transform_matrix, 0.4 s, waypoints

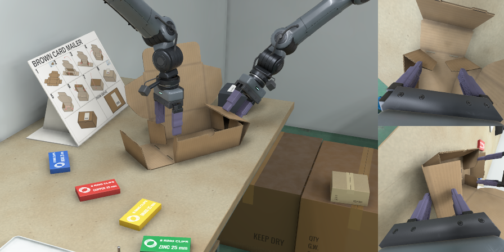R 360 -106 884, 2 70 -71, 2 71 70, 50. L 362 135 893, 1 -1 -100, 100 -1 1, 89. Base. Camera -870 853 1517, 77 -50 -40, -54 -84 1
right matrix: -1.000 0.018 0.017 0.360 0.025 0.711 0.703 -0.106 0.001 0.703 -0.711 0.884; gripper: 0.050
left matrix: 0.010 1.000 0.010 0.362 1.000 -0.010 -0.007 0.135 -0.007 0.010 -1.000 0.893; gripper: 0.089
base: 0.000 0.000 0.000

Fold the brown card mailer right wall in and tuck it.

right matrix: -0.998 0.022 0.062 0.362 0.054 0.807 0.588 -0.071 -0.037 0.590 -0.807 0.886; gripper: 0.056
left matrix: 0.011 1.000 0.001 0.357 1.000 -0.011 -0.003 0.138 -0.003 0.001 -1.000 0.886; gripper: 0.080
